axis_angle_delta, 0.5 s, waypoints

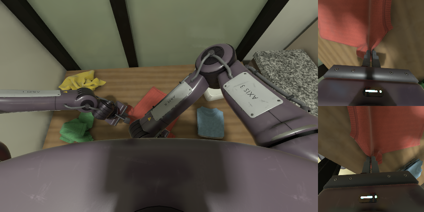R 250 -13 61, 25 -17 -95, 80 -52 30, 4. L 377 191 59, 25 -17 -95, -80 52 -30, 5. Base. Head 0 64. Camera 116 3 722, 44 0 -90, 0 -100 0

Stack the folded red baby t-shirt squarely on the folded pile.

right position: 1.1 -0.9 -2.6; rotation: 0.53 0.85 -0.06 5.5; gripper: 0.0
left position: 1.8 -1.3 -2.2; rotation: 0.57 0.82 -0.01 5.9; gripper: 0.7
base: 0.0 0.0 0.0
